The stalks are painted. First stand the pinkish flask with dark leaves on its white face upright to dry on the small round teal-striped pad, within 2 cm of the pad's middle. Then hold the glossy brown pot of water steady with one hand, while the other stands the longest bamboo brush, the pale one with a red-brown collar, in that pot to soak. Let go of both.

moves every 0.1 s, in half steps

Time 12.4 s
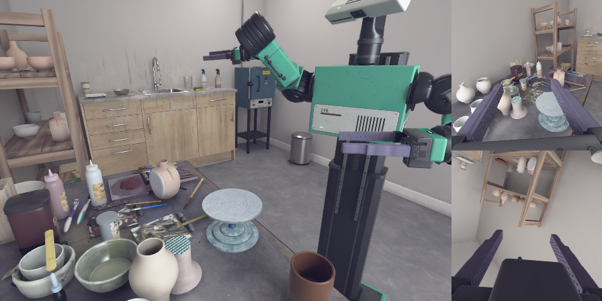C520 R479493526403507525477521405080e521481442 L555537364407507535535503593080e664568375

R502498501 L502498501
hold
R499496502504500500500
R496494500510500498500
R491490500514500498500e485522494
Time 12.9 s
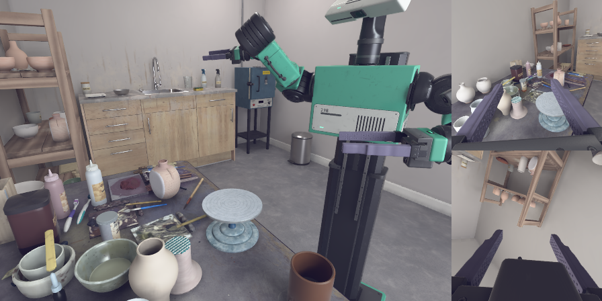C520 R479492526403507525478525406080e521482441 L555537364407507535535503593080e664568375

R486484498521500496500e479532493
R481480494528500495500e478538490
R477478492533498495500e476542490
R473476488540496494500e473552492
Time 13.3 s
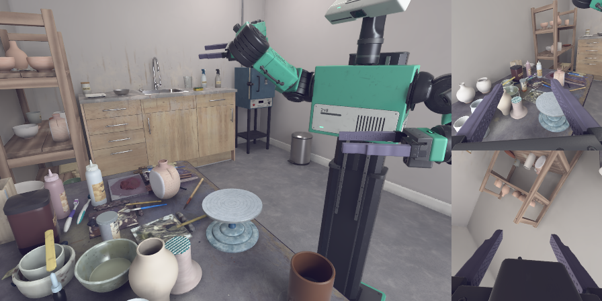C520 R474488524403506526479544413080e516490439 L555537363407507535535503593080e664568375

R467476481544496493500e473564492
R459476473550494491500e473572492
R454478466555492489500e473580497
R449484458558490488500e478584501
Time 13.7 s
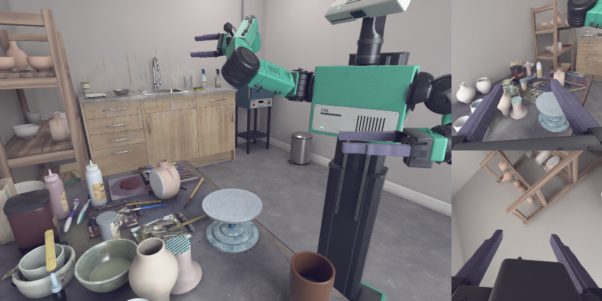C520 R465483518403504523487575435080e510505438 L555537364407507535535503593080e664568375

R446490450560486487500e481588509
R440500443565484487500e486594516
R437512435566480483500e491596525 Le500502500
R436524428567478481500e496596533
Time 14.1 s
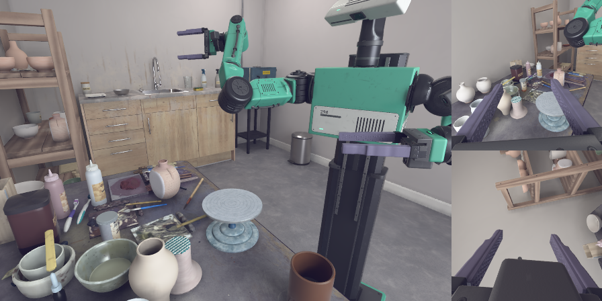C520 R451483505401506513503597477080e506526442 L555537364407507535535503593080e664569375

R438542427568474480500e503592538
R440560423567472477500e509588545
R444574423566470474500e514588557
R452592426564468474500e521580562
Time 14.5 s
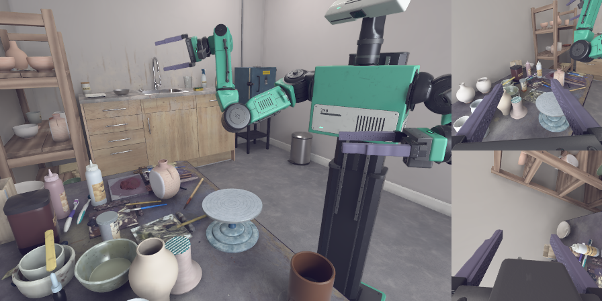C520 R439494490402518502518595524080e508545452 L555537364407507535535503593080e664568375

R462606433560466472500e525570563
R471616441558466468500e527560567
R480622452556466468500e529550568
R490628463551466468500e531540568
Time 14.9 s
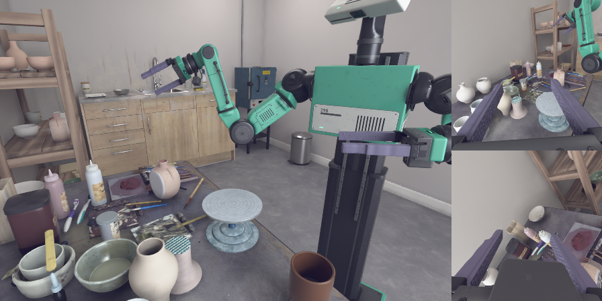C520 R430522475411545491525563573080e514559467 L555537364407507535535503593080e664568375

R501630472545466467500e532532566
R512626483541468466500e529522563
R521620492539470467500e528516560
R526612501533474469500e527510558
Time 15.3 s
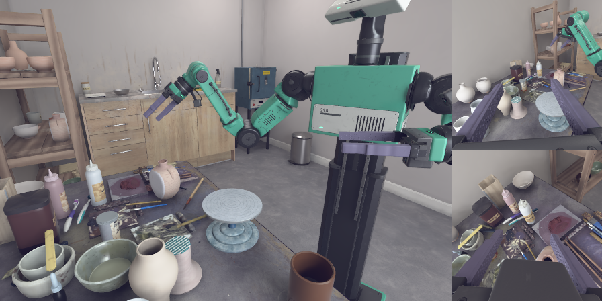C520 R431550470428569490516530594080e521565481 L555537364407507535536503593080e664568375

R528602506528476471500e524504550
R531588509525478474500e520500544
R532576512521482477500e516498538
R528562515518486479500e512496532
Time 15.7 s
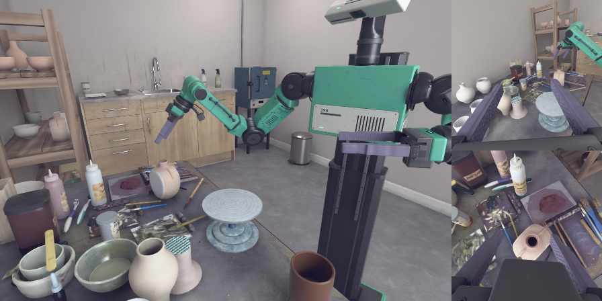C520 R437571472445583495504508600080e526566491 L555537364407507535535503593080e664568375

R525548513514488482500e511494525
R521534511508492486500e508496517
R516522509506494492500e506498511
R509510504
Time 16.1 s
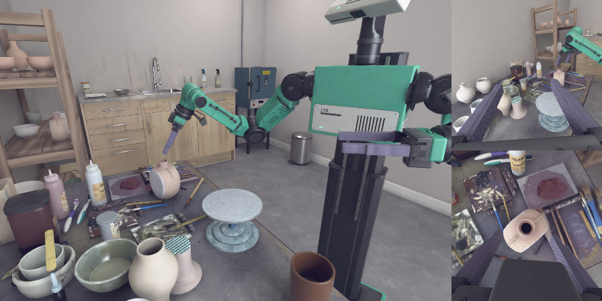C520 R441579475454589499497500600080e529565495 L555537364407507535535503593080e664568375

hold
hold
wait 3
R504496502
hold
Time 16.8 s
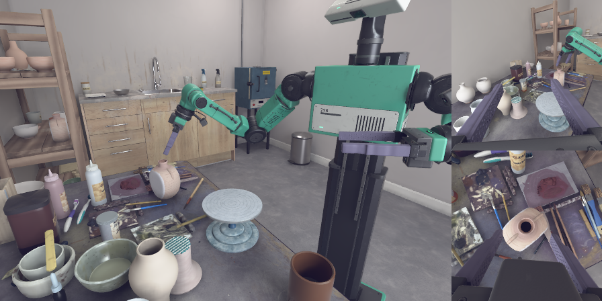C520 R442580475454589499497500600080e529565495 L555537364407507535535503593080e664568375

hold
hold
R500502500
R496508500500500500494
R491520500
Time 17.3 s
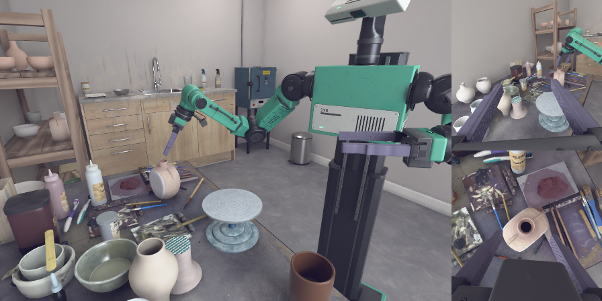C520 R441581475454589499497500600077e529565495 L555537364407507535535503593080e664568375

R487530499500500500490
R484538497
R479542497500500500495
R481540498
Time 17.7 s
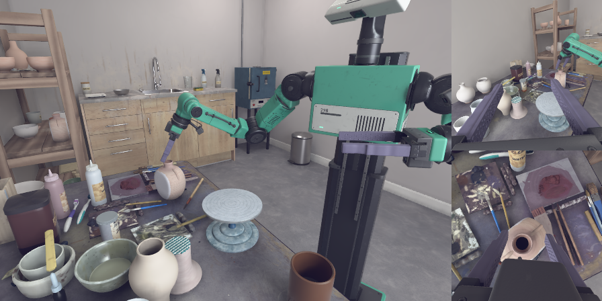C520 R437589474455589499497500600062e529566495 L555537364407507535535503593080e664568375

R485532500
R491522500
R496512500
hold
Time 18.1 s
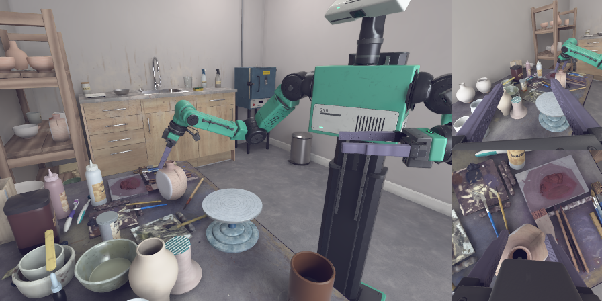C520 R434595474455589499497500600062e528566494 L555537364407507535535503593080e664568375

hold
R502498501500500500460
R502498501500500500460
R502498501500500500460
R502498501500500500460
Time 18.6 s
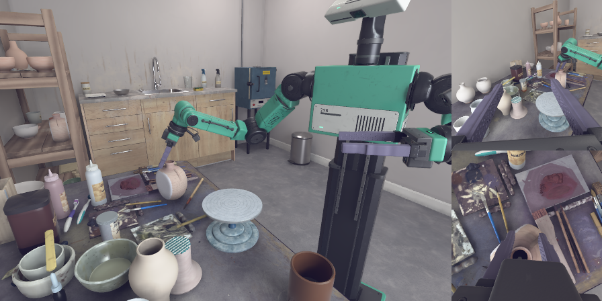C520 R434595474455589499497500600039e528566494 L555537364407507535535503593080e664568375

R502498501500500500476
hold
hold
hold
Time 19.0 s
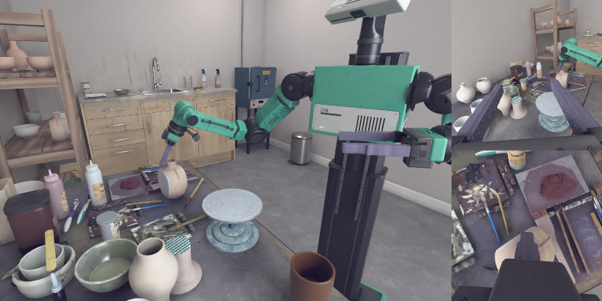C520 R434595474455589499497500600000e528566494 L555537364407507535535503593080e664568375

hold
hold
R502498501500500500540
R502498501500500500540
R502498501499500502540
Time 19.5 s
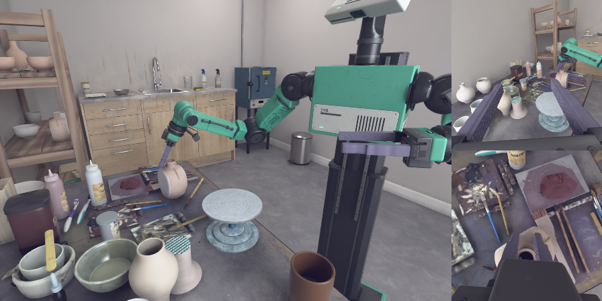C520 R434595474455589499497500600038e528566494 L555537364407507535535503593080e664568375

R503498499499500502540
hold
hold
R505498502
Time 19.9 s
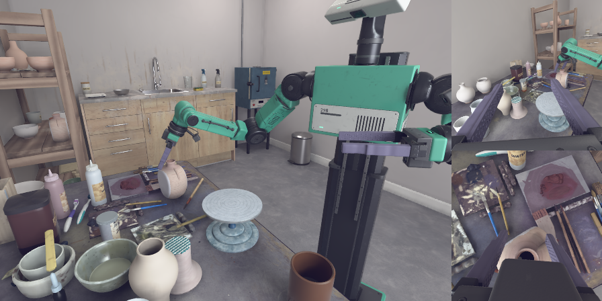C520 R434595474455589499497500600064e529566494 L555537364407507535535503593080e664568375

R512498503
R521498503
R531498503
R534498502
